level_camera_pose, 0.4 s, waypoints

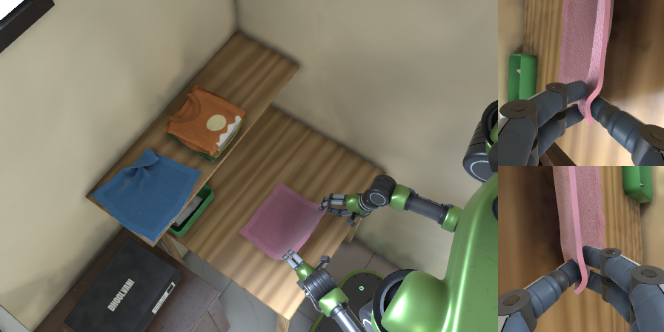R 193 1609 629, -83 53 19, -46 -83 33, 0, tips 0 -6 147, 12 7 148, -12 7 147. L 67 1606 457, -48 54 70, 46 83 -33, 0, tips 0 11 146, 12 -3 148, -12 -3 148. Base. Camera 2493, -4 90 44, 100 4 0
R548902407417553519454417533000t500500500i500500500m500500500 L517902364452554570546583467000t500500500i500500500m500500500 B500500500

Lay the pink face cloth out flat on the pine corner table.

R556910402418555518453419534000t500515493i500489495m500490495 L524909359453555569547582467000t500486494i500511495m500511495
